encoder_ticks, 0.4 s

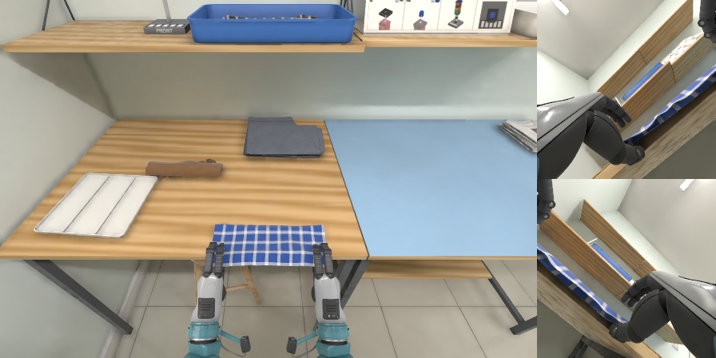R joints -5 0 -21 80 21 53 -26, 464 -117 791, 98 0 -22, 22 0 98, 44, tips 15 18 124, 21 75 125, 4 78 125. L joints -1 8 -32 80 37 57 -37, 466 118 792, 98 0 -22, -22 0 -98, 48, tips 16 -15 124, 21 -78 125, 4 -79 125. Torso joints 270. Base. Head 0 43. Camera 166 0 1330, 73 0 -68, 0 -100 0
1989,2049,1806,2956,2286,2648,1749,44,15,18,124,21,75,125,4,78,125,2034,2135,1679,2958,2472,2695,1627,48,16,-15,124,21,-78,125,4,-79,125,270,0,0,2048,2048,2536

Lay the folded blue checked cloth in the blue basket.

1983,2057,1798,2978,2306,2630,1731,34,15,22,124,21,71,125,4,71,125,2025,2137,1683,2980,2477,2679,1617,34,15,-22,124,21,-71,125,4,-72,125,270,0,0,2048,2048,2537
